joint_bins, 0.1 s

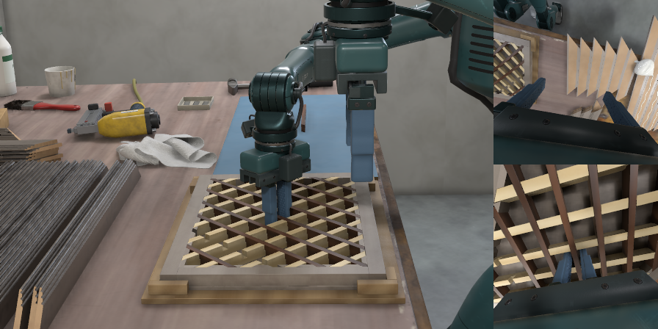R joints 73 13 -87 90 -106 89 122, 432 7 28, 0 0 -100, -71 -70 0, 17. L joints 1 96 22 114 106 -108 27, 328 420 266, 0 -1 -100, 1 100 -1, 110. Torso joints 364. Base. Camera 379 1240 516, 8 -95 -30, -100 -7 -4

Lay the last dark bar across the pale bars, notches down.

129 128 128 128 129 129 128 53 128 128 128 128 128 128 128 255 128 128 128 128
